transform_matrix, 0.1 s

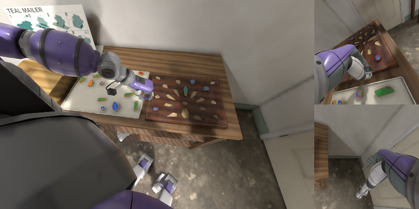R 401 -359 342, 1 0 -100, 99 -17 1, 96, tips 15 -12 123, 21 106 124, 4 106 125, -13 107 122. L 320 247 75, -1 0 -100, -68 74 1, 8, tips 15 -30 124, 16 -62 126, 6 -45 63, -10 -42 56. Base. Head 37 62. Camera 136 39 518, 38 29 -88, 61 -79 0
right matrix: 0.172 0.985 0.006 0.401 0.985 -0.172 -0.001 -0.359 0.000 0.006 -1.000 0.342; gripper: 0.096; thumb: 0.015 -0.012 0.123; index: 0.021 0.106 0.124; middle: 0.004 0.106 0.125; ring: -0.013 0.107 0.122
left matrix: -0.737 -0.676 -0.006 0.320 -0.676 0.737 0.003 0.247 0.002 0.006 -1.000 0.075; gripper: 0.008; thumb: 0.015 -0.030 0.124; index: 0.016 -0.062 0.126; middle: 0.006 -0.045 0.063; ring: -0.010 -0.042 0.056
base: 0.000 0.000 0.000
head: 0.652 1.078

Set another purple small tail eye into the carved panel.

right matrix: 0.172 0.985 0.005 0.401 0.985 -0.172 0.000 -0.359 0.001 0.005 -1.000 0.342
left matrix: -0.678 -0.735 -0.005 0.345 -0.735 0.678 0.003 0.196 0.001 0.006 -1.000 0.075; gripper: 0.000; thumb: 0.017 -0.048 0.118; index: 0.018 -0.044 0.119; middle: 0.006 -0.044 0.064
head: 0.650 1.077
